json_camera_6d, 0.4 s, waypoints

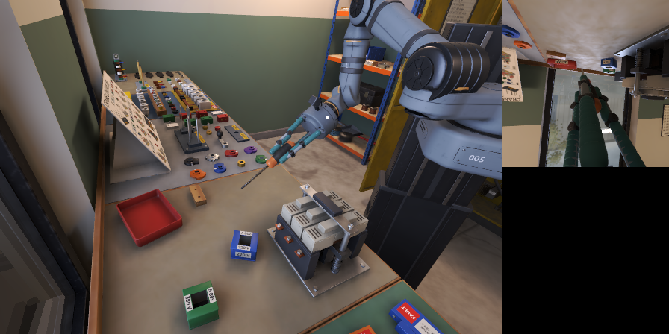R 81 -31 715, -74 65 -19, 63 76 13, 31. Base. Camera 1345, 4 -84 -54
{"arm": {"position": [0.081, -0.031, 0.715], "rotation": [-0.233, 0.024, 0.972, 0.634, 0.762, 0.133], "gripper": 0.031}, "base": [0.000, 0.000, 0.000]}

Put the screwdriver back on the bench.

{"arm": {"position": [0.069, -0.020, 0.763], "rotation": [0.074, 0.645, 0.761, 0.598, 0.582, -0.552], "gripper": 0.020}, "base": [0.000, 0.000, 0.000]}
